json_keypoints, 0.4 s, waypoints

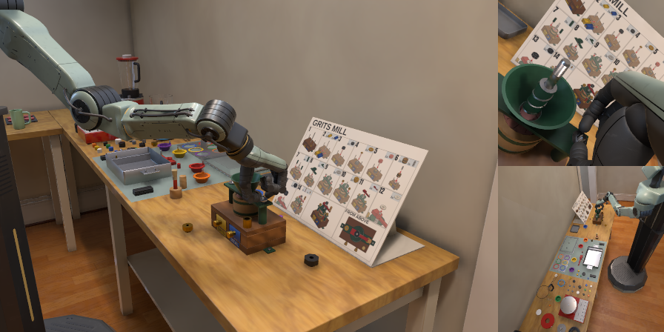R 52 -732 907, 3 -5 -100, 73 -68 6, 7, tips 22 36 129, 24 72 131, 8 52 82, -13 50 73. Base. Camera -873 -936 1327, 91 24 -33, 25 -97 0
{"arm": {"points": [47.9, -726.4, 1027.0, 42.3, -723.1, 906.4, 61.8, -741.3, 908.0], "thumb": [22.3, 36.5, 128.9], "index": [24.4, 72.1, 131.1], "middle": [8.2, 52.5, 81.6], "ring": [-13.3, 50.1, 72.8]}, "base": [0.0, 0.0, 0.000]}

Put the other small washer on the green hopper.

{"arm": {"points": [47.6, -725.6, 1022.8, 45.2, -724.3, 902.4, 59.9, -737.8, 903.6], "thumb": [22.6, 40.0, 127.4], "index": [24.8, 69.6, 130.1], "middle": [8.2, 52.5, 80.9], "ring": [-13.3, 50.1, 71.8]}}
